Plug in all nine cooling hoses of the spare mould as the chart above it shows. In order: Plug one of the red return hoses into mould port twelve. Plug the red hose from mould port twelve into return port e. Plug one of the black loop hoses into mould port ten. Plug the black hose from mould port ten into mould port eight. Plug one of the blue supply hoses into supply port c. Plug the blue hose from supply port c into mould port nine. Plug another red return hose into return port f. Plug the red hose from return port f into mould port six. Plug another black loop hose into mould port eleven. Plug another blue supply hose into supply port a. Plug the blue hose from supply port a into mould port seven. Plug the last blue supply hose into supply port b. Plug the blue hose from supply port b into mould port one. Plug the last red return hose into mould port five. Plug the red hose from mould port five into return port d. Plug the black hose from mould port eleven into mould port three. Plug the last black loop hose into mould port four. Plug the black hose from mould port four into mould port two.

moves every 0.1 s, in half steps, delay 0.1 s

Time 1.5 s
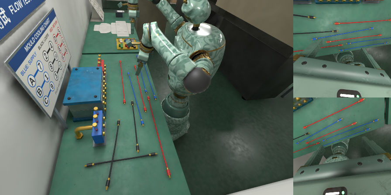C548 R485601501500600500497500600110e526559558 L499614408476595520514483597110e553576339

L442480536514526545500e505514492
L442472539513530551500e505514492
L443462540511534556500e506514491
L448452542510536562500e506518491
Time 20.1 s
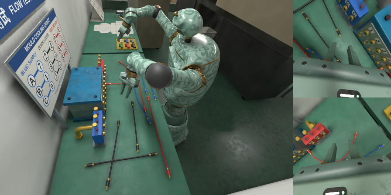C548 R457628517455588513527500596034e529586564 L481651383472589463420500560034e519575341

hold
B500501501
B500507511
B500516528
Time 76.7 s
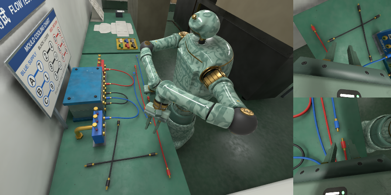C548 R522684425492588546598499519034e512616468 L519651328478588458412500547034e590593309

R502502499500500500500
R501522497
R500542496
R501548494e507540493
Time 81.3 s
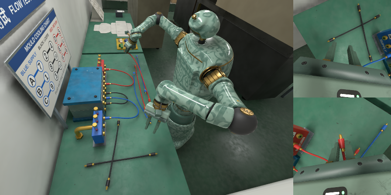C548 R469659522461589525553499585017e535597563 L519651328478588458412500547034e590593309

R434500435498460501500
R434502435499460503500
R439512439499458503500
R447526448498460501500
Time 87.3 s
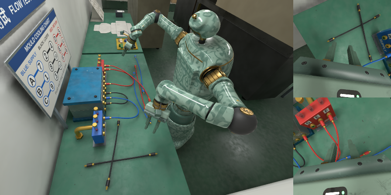C548 R467651501454588505512500599034e531592558 L518651328477588459412500548034e589592309

B504516445
B505518435
B506519431
B505518434
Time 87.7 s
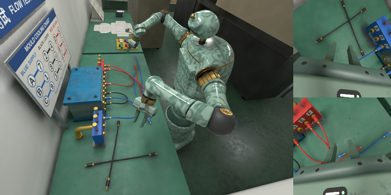C548 R476651516455588512527500596034e548592563 L501651337471588462420500560034e568592308

B504516442
B503513456
B502508472
hold
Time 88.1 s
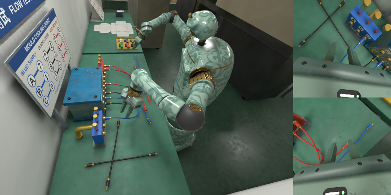C548 R489651531458588519542501591034e568592565 L484651351466588468431500573034e545592310

hold
hold
hold
L511506521500492500500
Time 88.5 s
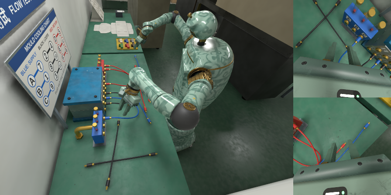C548 R490651533458588520544500590034e570592565 L482651353465588468433500574034e542592311

L521514546500482500500
L533522569500472500500
L539526582500466500500
L543530589500464500500
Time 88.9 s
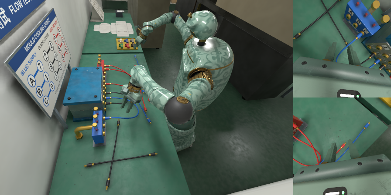C548 R490651533458588520544500590034e570592565 L486654361469588464425500566034e535589317

L543530591502464499500
L543530591502462499500
L544530590502462499500
L545530587502464499500
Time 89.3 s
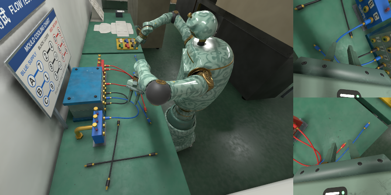C548 R490651533458588520544500590034e570592565 L494660379479588457410500543034e518588336

L547532586502464499500
L550536580502464499500
L552540576500462500500
L556544571500462500500
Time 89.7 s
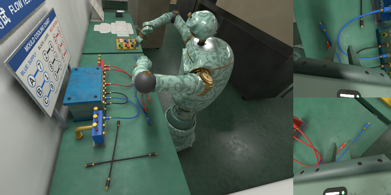C548 R490651533458588520544500590034e570592565 L504667397491588453402500518034e508595354

L561546564502462499500
L565552556502462499500
L566554549502464499500e494584544
L557548542503470501500
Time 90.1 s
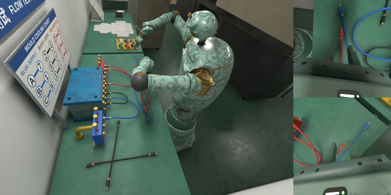C548 R490651533458588520544500590034e570592565 L516677411504588452400500491034e503608368

L545538531503476501500
L526522515
L510508505500496500500
hold
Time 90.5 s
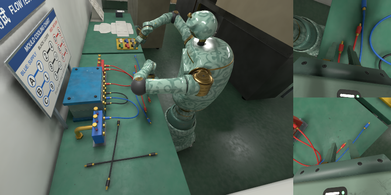C548 R490651533458588520544500590034e570592565 L526685418512588455403500474034e503620374

hold
hold
hold
L496520500
L493542504502502499500
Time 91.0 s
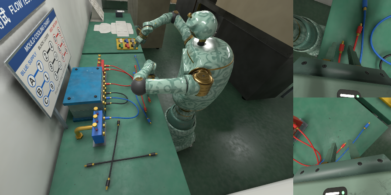C548 R490651533458588520544500590034e570592565 L526685418512588454403500474034e503621374

L493548504
L495542503
L497536502
L501530502
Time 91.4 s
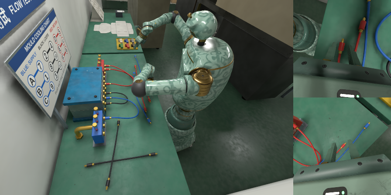C548 R490651533458588520544500590034e570592565 L524694419512588455403500475034e504626375

L501518502
L500506500
hold
L502500499500500500466
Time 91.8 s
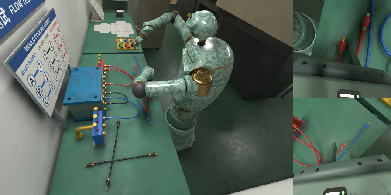C548 R490651533458588520544500590034e570592565 L524698419512588455403500475034e505628376

hold
hold
hold
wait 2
L500478500500510500500
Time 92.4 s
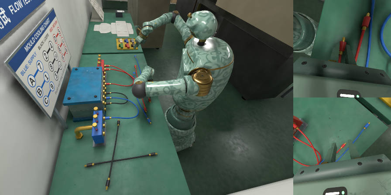C548 R490651533458588520544500590034e570592565 L524698419512588455403500475017e505628376

L500456500500520500500
L500436500500530500500
L497426499500536500500e494440513
L488428503500538500500
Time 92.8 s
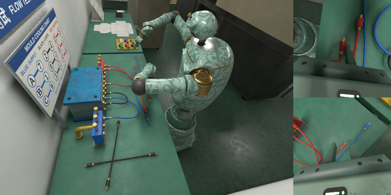C548 R490651533458588520544500590034e570592565 L524691419506589454401500487017e503621377

L473440510498538501500
L457454517498538501500
L442466524500538500500
L431476526500538500500
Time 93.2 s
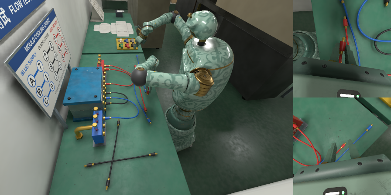C548 R490651533458588520544500590034e570592565 L518678421493588454401500515017e503608380

L426478529500540500500
L425480530501540502500
L425480530501540502500
L425480530501538502500
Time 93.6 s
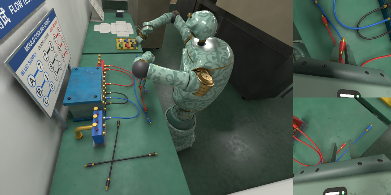C548 R490651533458588520544500590034e570592565 L503673427481588457409501543017e504599383

L425478530501538502500e503486505
L426480529501538502500
L425480530501540502500
L425478530501540502500
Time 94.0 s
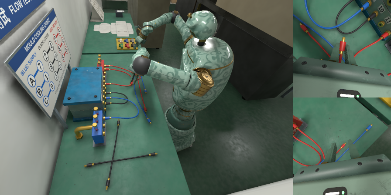C548 R490651533458588520544500590034e570592565 L487669433469588464425500566017e505595385

L425480530501540502500
L426480529501540502500
L425482530503540501500
L426490529503540501500
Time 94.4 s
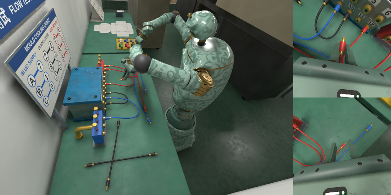C548 R490651533458588520544500590034e570592565 L472665439460588474447501584017e505593386

L431502529501538502500
L442520524501536502500
L452532521501532502500
L460528511501522502500
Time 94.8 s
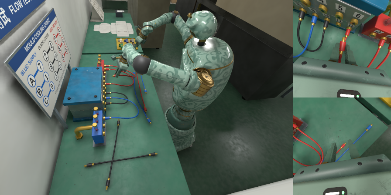C548 R490651533458588520544500590034e570592565 L457665445455588486472501596017e505597387

L466514502503510501500
L480504498
hold
L502500499500500500500
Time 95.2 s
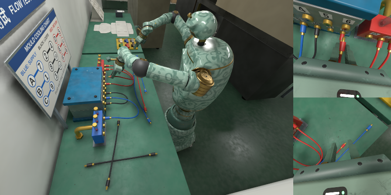C548 R490651533458588520544500590034e570592565 L450669446454588492481500598017e504601387

hold
L500500500
L489500497499502498500
L478500495
L472500494
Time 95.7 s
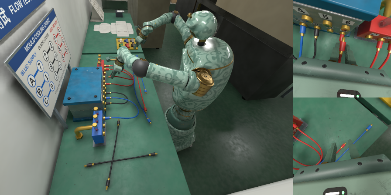C548 R490651533458588520544500590034e570592565 L449669446454588492482500598017e504602388

L475500494
L476498496
L476498496
L471502495
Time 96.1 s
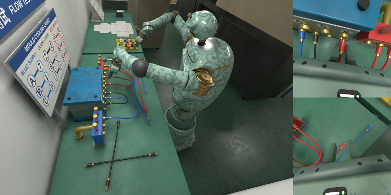C548 R490651533458588520544500590034e570592565 L444669445455589491482501598017e504603389

L471502495
L472502494
hold
hold
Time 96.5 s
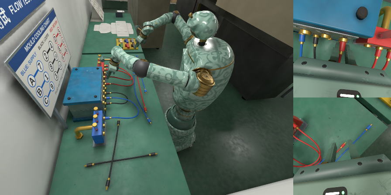C548 R491650533458588520544501590034e570592565 L441669444456589491482501598017e505604391

L487502498500502504500
L493502500
L500502500502502503500
L506502501
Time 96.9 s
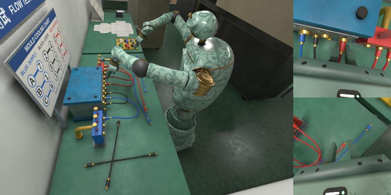C548 R490651533458588520544500590034e570592565 L441669444455589491482501598017e504604390

hold
hold
hold
L503502501500502500513
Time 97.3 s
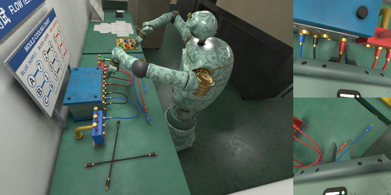C548 R490651533458588520544500590034e569592565 L441669444454588492483500598017e504604389

hold
L500502500
hold
L500498500
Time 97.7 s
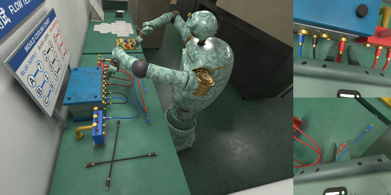C548 R490651533458588520544500590034e570592565 L441670445454588493484500599030e504604389

L504492500
L515474502
L528454504
L537432503500498500500e504458483
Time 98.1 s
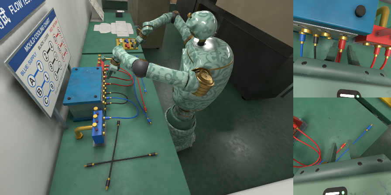C548 R490651533458588520544500590034e570592565 L443667445454588493484499599030e504602388

L543424497
L544426475499494498500
L544436449499488498500
L538460420499482498500
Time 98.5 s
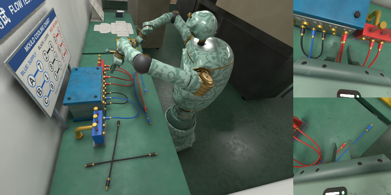C548 R490651533458588520544500590034e570592565 L452652442454588491480500598030e505592383

L533482397499478498500
L525498385499476498500
L524504384499476498500
L524506384499474498500
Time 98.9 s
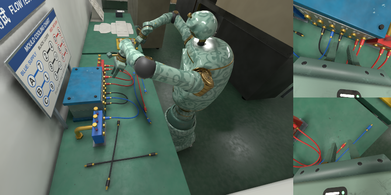C548 R490651533458588520544500590034e570592565 L458648421456588485466499594030e508585366

L524504384499474498500
L524504384499474498500
L524504384499476498500
L523504382500476500500
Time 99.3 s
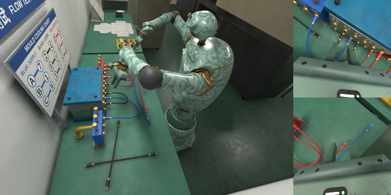C548 R490651533458588520544500590034e570592565 L463649398460589477450500587030e513584348

L523504382500474500500
L524506384497474499500
L524506384497476499500
L524504384499476498500
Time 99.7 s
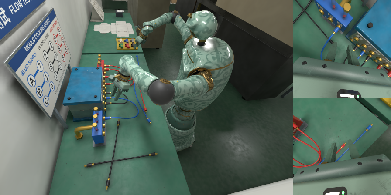C548 R490651533458588520544500590034e570592565 L468650374464589471436500577030e522585331

L524504384499474498500
L525504385497474499500
L524504384498476501500
L524504384500476500500
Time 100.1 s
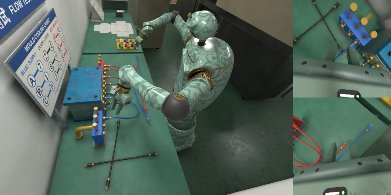C548 R490651533458588520544500590034e570592565 L473651350470589465424500565030e534589317

L524506386499476498500e556548454
L521508386497474499500e555550459
L517514383497474499504e551552464
L512522387497474499500
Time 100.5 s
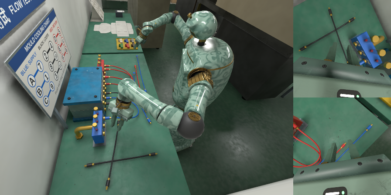C548 R490651533458588520544500590034e570592565 L477653327476589460414500551032e547599307

L508534387497474499500
L499544392498474501500
L492554399500474500500
L485564408500474500500
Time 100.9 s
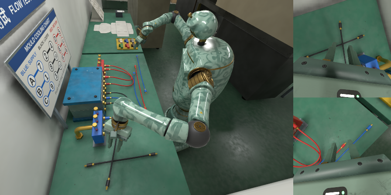C548 R490651533458588520544500590034e570592565 L478660304484589456406500534034e554606303

L479570414498474501500
L474576420498476501500
L472576428498478501500
L475568440498480501500
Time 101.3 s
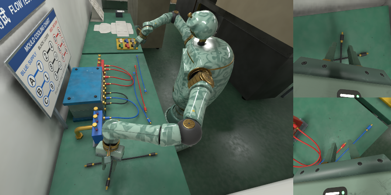C548 R490651533458588520544500590034e570592565 L473675287493589454401501517034e548607305

L479552452498484501500
L489528471
L496510490e497512502
hold
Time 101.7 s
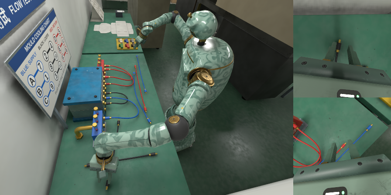C548 R490651533458588520544500590034e570592565 L470685279497588453400501508034e539610310

L502500499
L502502499
L507522500501498502500
L511542503
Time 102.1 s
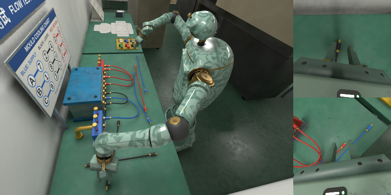C548 R490651533458588520544500590034e570592565 L470685279497588453400500508034e539611310

L510550501
L508546502
L506538501
L501530502
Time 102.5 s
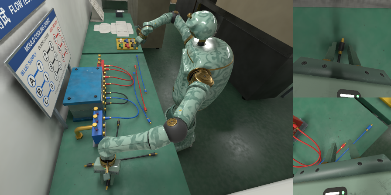C548 R490651533458588520544500590034e570592565 L472695279497588453400500507034e539614310

L500518500
hold
hold
L501500502501500502466
hold
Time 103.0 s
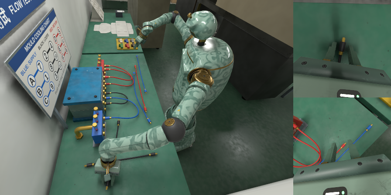C548 R490651533458588520544500590034e570592565 L472698279497588453400500507034e537616311

L500500500
hold
hold
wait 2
L506474499504504500500
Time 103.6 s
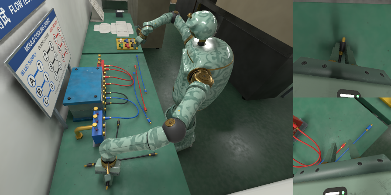C548 R490651533458588520544500590034e570592565 L472698279496589454400499507017e538616311

L515448498511508498500
L522426498515512498500
L525418499518514498500
L522412501518516496500
